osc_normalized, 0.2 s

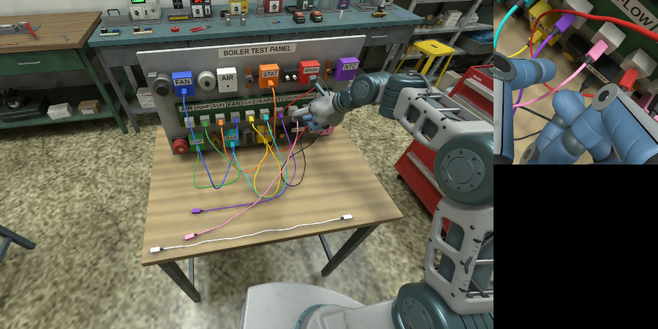R 653 69 215, 48 42 -77, 36 -90 -26, 5, tips 0 -39 157, -23 0 98, 0 -14 135, -1 0 151. Base. Head 9 50. Camera 17 175 697, 64 10 -76, 15 -99 0

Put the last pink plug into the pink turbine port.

[-0.260, 0.003, 0.029, 0.000, 0.004, 0.033, 0.88, 0.000, 0.000, 0.000, 0.000, 0.000, 0.000, 0.000, 0.000, 0.000, 0.000, 0.000, 0.000, 0.000, 0.000, 0.000, 0.000, 0.000]
